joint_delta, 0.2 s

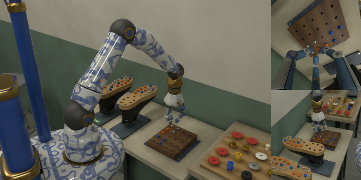R joints -21 36 -14 103 12 44 -140, 516 84 104, -2 0 -100, -78 63 1, 20, tips 0 -18 147, 15 9 147, -16 9 147. Torso joints 537. Base. Camera -112 -859 862, 37 80 -47, 90 -43 -2

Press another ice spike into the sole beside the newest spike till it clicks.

R524537516505504452476501t500499500i500500500m500500500 B500500500
